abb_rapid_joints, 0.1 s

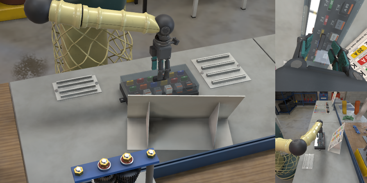R joints 103 36 74 102 99 79 -10, 743 -90 128, 0 0 -100, 96 -27 0, 60. Torso joints 623. Base. Camera 1934 -1038 1336, -62 43 -66, 56 83 2
MoveAbsJ [103.3,36.0,73.6,102.4,98.8,79.3,-10.5], vmax, fine, tool0;
g_MoveTo 60.2;
Set_torso [622.9];
Set_base [0.0,0.0,0.0];

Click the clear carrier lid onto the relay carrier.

MoveAbsJ [106.5,36.8,75.1,104.4,101.7,82.1,-9.5], vmax, fine, tool0;
